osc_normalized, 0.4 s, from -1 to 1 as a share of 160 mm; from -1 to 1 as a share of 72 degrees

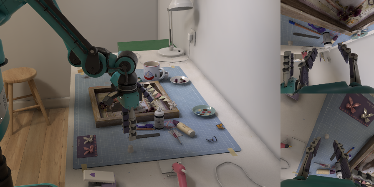R 598 -329 82, 0 0 -100, -26 97 0, 45. L 684 -140 100, 58 -53 -62, 67 74 0, 74. Camera 481 -1421 724, 13 90 -41, 99 -15 -2

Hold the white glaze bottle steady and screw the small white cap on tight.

[0.002, -0.002, -0.046, 0.000, 0.000, 0.000, 0.22, 0.039, -0.029, -0.040, 0.000, 0.000, 0.000, -0.27]
